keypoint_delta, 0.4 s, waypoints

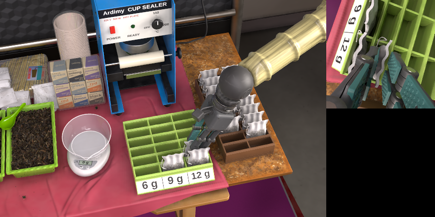R 74 1187 941, -38 92 -6, -24 -3 97, 16. Base. Camera 1274, -2 74 67, 100 2 0

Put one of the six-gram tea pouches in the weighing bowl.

R515455506511504503511504503 B500500500
